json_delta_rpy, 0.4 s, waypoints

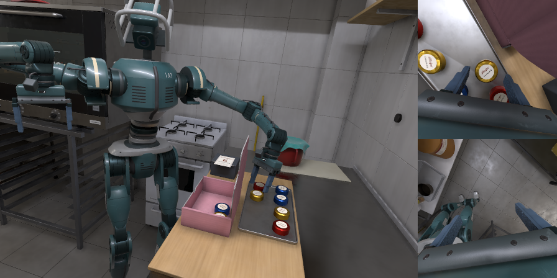R 256 -377 297, 0 0 -100, 0 -100 0, 110. L 483 318 77, 0 -25 -97, -100 1 -1, 70. Base. Camera 1094 -344 529, -80 52 -31, 52 85 10

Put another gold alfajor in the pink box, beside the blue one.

{"right": {"position": {"x": 0.1, "y": 0.0, "z": 0.0}}, "left": {"position": {"x": 0.6, "y": 0.3, "z": -38.3}, "rotation": {"roll": -0.3, "pitch": -0.1, "yaw": 0.0}, "grip": 0.58}}
